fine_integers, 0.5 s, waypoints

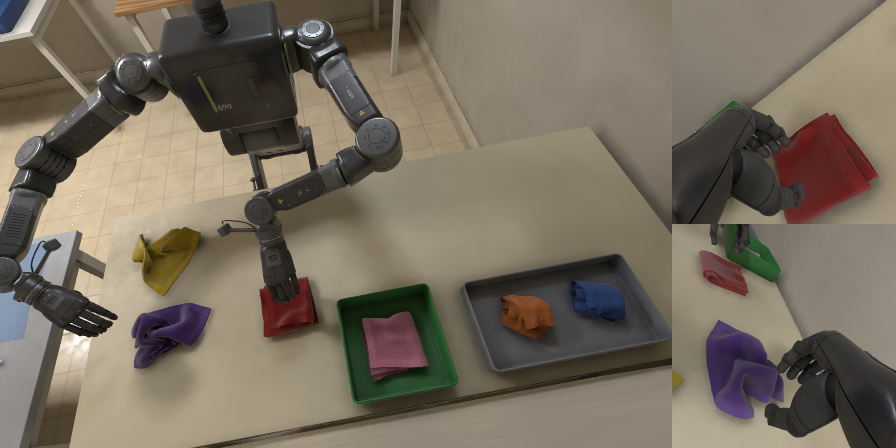R 521 -419 127, 14 22 -97, 53 81 26, 39, tips 15 20 124, 21 74 125, 4 74 125, -12 75 121, -28 77 109. L 511 26 93, 13 1 -99, -99 -5 -14, 47, tips 15 -16 124, 21 -78 125, 4 -78 125, -12 -78 122, -27 -80 109. Base. Camera 824 210 910, -50 -2 -87, 14 99 -10
52078,-41876,12712,8711,29126,3826,3895,1516,1992,12405,2121,7388,12535,406,7385,12474,-1237,7490,12148,-2754,7703,10940,51087,2594,9339,-21976,20954,-1358,4671,1478,-1589,12395,2126,-7752,12528,392,-7768,12534,-1250,-7826,12178,-2730,-8011,10893,0,0,0

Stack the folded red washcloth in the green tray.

52088,-41880,12693,8714,29127,3824,3905,1532,1980,12405,2118,7445,12532,402,7452,12481,-1243,7536,12144,-2748,7687,10940,48779,2374,5649,-21680,20831,-1739,4674,1491,-1564,12395,2122,-7719,12529,396,-7775,12530,-1247,-7845,12180,-2729,-8029,10891,0,-3,-1
